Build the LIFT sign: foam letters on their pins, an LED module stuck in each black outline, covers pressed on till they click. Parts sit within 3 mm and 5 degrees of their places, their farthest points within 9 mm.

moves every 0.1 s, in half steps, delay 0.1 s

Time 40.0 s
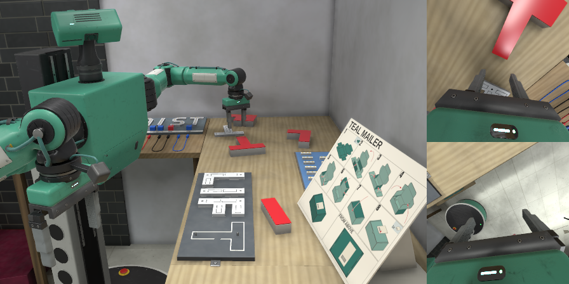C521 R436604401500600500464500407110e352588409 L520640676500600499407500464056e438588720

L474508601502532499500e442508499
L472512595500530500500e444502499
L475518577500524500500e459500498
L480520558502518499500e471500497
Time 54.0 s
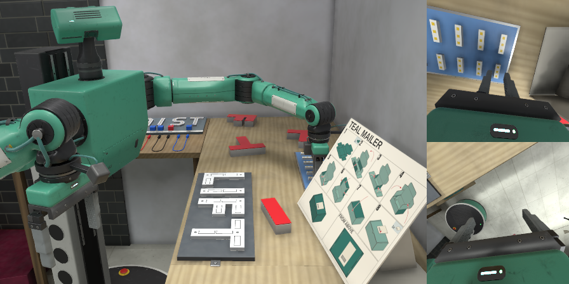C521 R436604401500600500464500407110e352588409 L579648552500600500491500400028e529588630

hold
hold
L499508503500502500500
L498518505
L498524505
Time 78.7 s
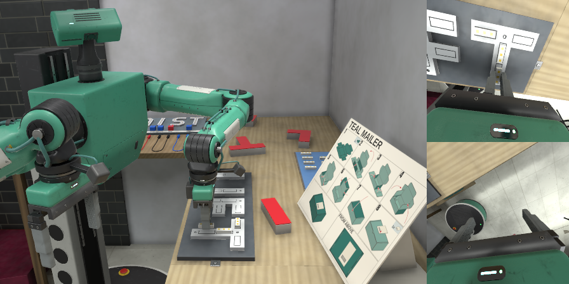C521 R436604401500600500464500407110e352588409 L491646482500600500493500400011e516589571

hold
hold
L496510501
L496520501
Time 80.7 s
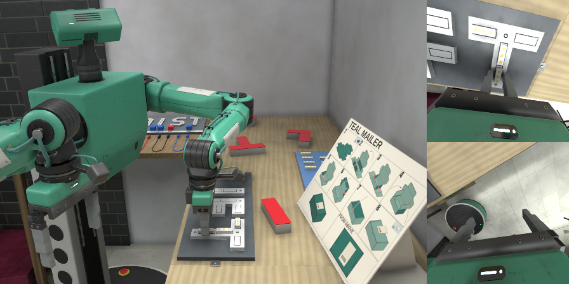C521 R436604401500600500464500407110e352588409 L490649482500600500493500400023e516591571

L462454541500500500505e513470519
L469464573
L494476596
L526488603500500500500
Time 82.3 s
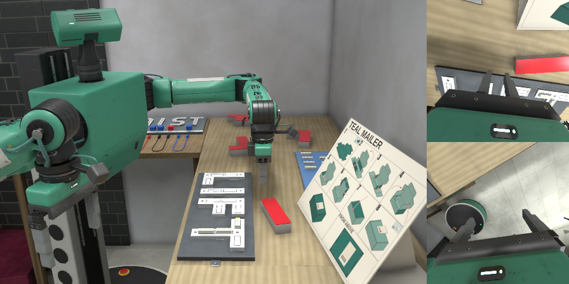C521 R436604401500600500464501407110e352588409 L536640535500600500491500400028e529587627

L605500539
L606502536
L606504534
L607508532
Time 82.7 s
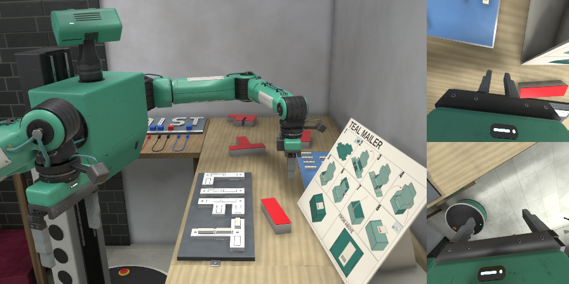C521 R436604401500600500464500407110e352588409 L559640543499600500491500400028e529586631

L608510529
L604512524e504500458
L597516521
L579518514
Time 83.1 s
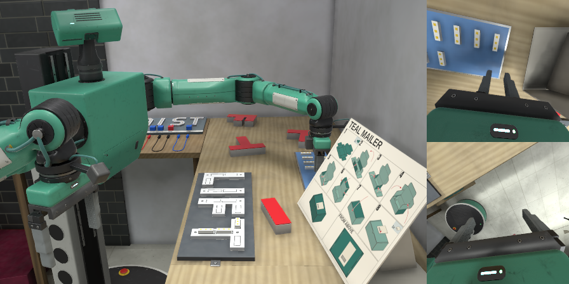C521 R436604401500600500464500407110e352589409 L582643549499600500491500400028e529587626

L560520508499502498500
L533520503
L509518501
L498512501
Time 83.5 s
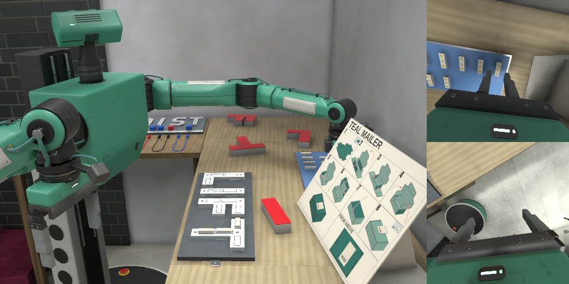C521 R436604401500600500464500407110e352589409 L596647551500600500490500400028e529590617

hold
L498500501
hold
hold
hold
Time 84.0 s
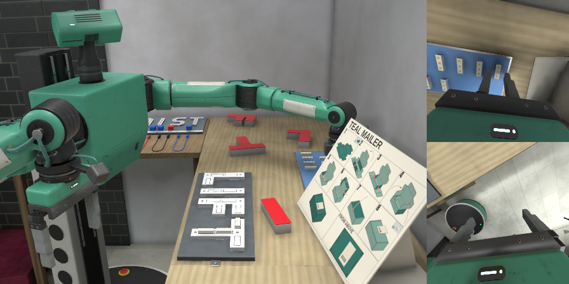C521 R436604401500600500464500407110e352589409 L596649551500600500490500400028e529591617

hold
L499512503500498500500
L499524503
L499526503
L499518503
L499510503
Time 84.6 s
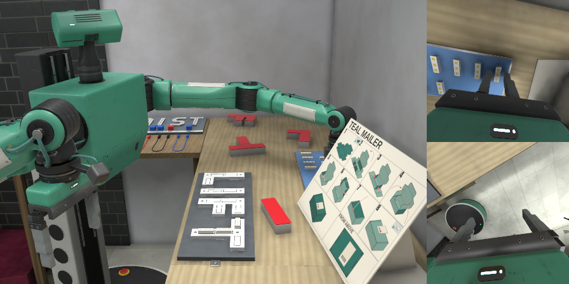C521 R436604401500600500464500407110e352589409 L596653551500600500491500400028e529593616

hold
hold
L499496503500500500479
hold
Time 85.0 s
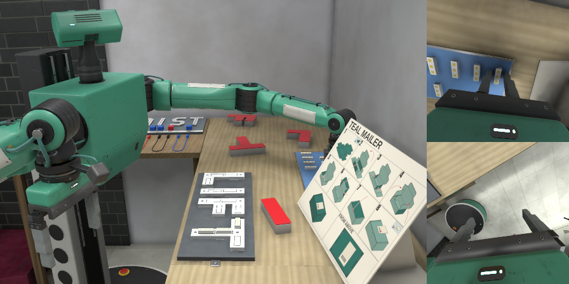C521 R436604401500600500464500407110e352589409 L596654551500600500491500400028e529594616

hold
hold
hold
hold
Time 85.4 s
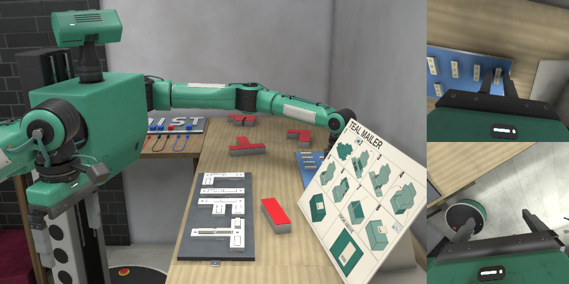C521 R436604401500600500464500407110e352589409 L596654551500600500491500400014e529593616

hold
hold
hold
hold
L499480503
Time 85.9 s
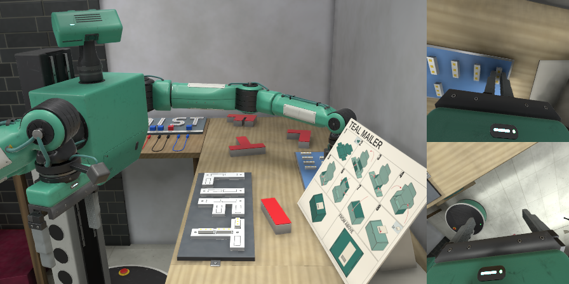C521 R436604401500600500464500407110e352589409 L596654551500600500491500400011e529593616

L497464503
L486450503e501470508
L470448498
L439456490
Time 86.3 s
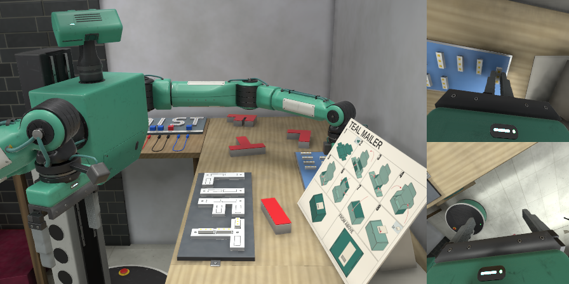C521 R436604401500600500464500407110e352589409 L594646551500600500491500400011e529590618

L409472484
L396480476500504500500
L391484469500512500500
L392488464501530502500e500496511
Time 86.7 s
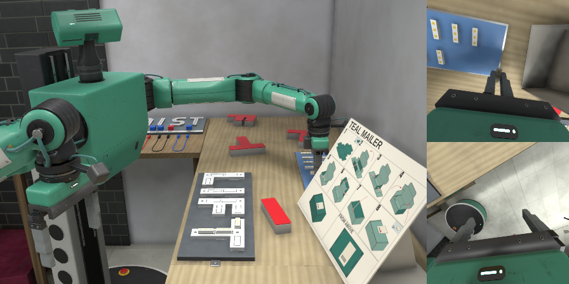C521 R436604401500600500464500407110e352589409 L575641546501600500489500401011e529587626

L393490462499546503500e500496500
L394494459499554503500e500498489
L395498457501556502500e501502480
L396498452500556500500e502502470
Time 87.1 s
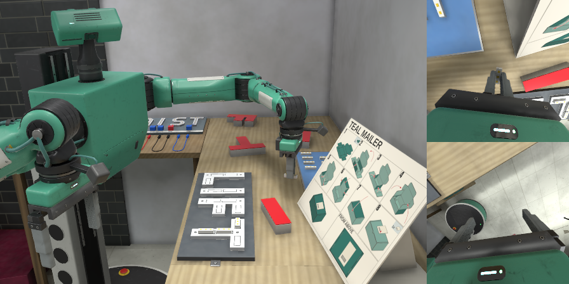C521 R436604401500600500464500407110e352588409 L553639537500600500457500410011e529586628

L396498448500556500500e502502457
L400498447501556502500e501500449
L405498443501556502500e499498439
L408498438500556500500
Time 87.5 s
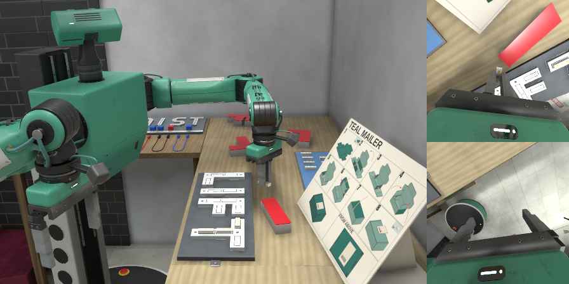C521 R436604401500600500464500407110e352588409 L531639526500600500424500435011e530586620

L410498432498554501500
L413498429498554501500
L419500423500556500500
L429498415500556500500e478498404
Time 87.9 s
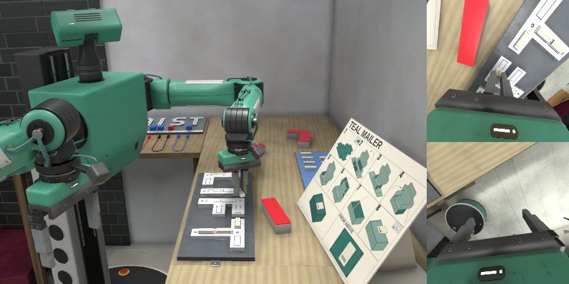C521 R436604401500600500464500407110e352588409 L513639510500600500404500471011e528586604

L438498410500552500500e471498396
L454498402500538500500e465500398
L474502397498524501500e457498398
L500508400e456504407
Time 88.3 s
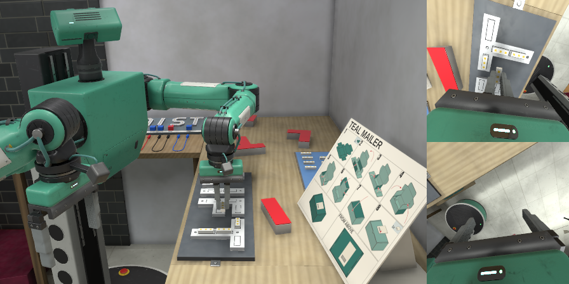C521 R436604401500600500464500407110e352588409 L501639490500600501400500504011e522586583

L525514410
L540520435497500499500
L543522459
L534518482
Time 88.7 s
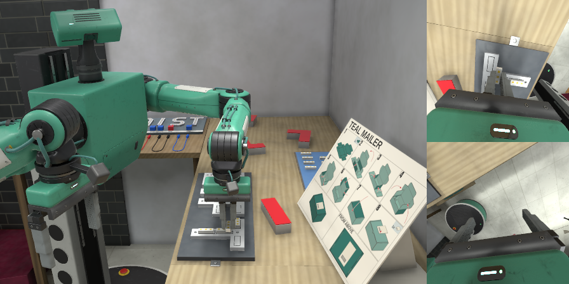C521 R436604400500600500464500407110e352588409 L506643472500600500400500508011e514587566

L520514495
L507510502
hold
hold
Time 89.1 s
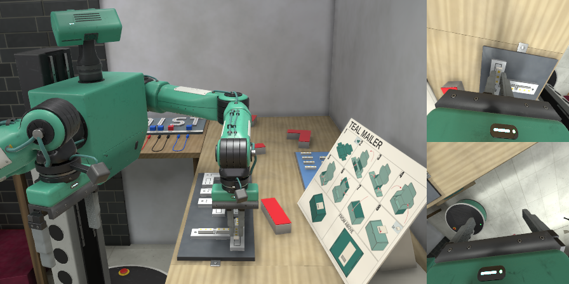C521 R436604401500600500464500407110e352588409 L510646471500600500400500507011e512589564

L501498502
hold
hold
L499510504
L499520504
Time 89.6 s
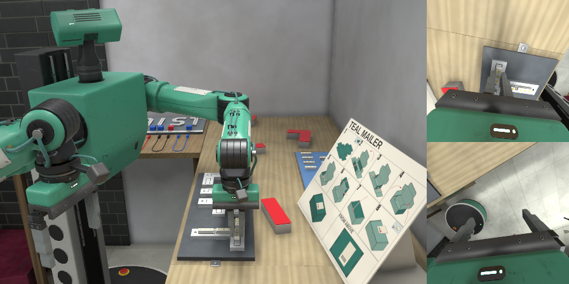C521 R436604401500600500464500407110e352588409 L510646470500600500400500507011e512590564

L501522504
L501514502
L498506501
L498504501
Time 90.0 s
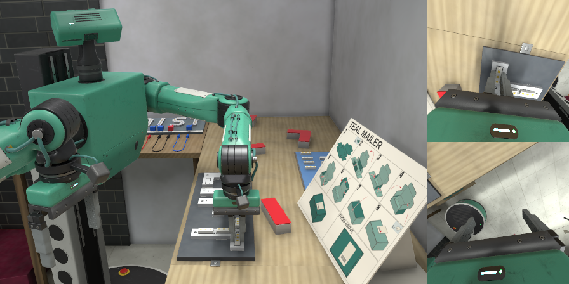C521 R436604401500600500464500407110e352588409 L510650471500600500400500507011e512592564

hold
hold
L498500501500500500512
L498498501
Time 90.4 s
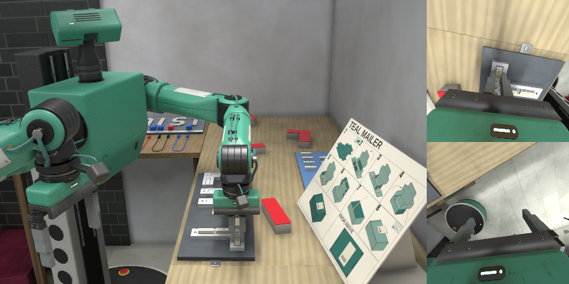C521 R436604401500600500464500407110e352588409 L511650471500600500400500507011e512592564

hold
hold
hold
hold
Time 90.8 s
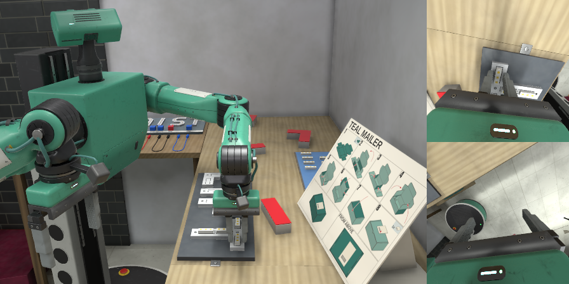C521 R436604401500600500464500407110e352588409 L510650470500600500400500507023e512592564

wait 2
L499480503
L498464507
Re503498501 L499452528e514472521
L506452553500498500505e530470542
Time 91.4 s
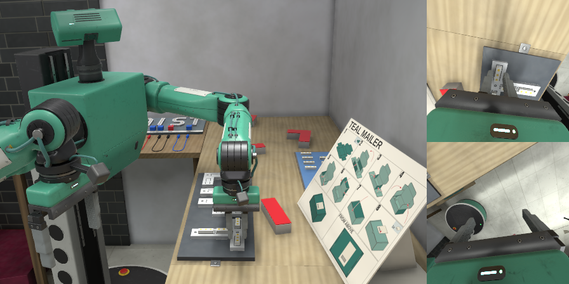C521 R436604401500600500464500407110e352588409 L510647471500600500400500507023e512590564

L522462579500490500500e540482571
L538478595500480500500e544494586
L551490601501466502500e541500590
L558496598501456502500e535502592
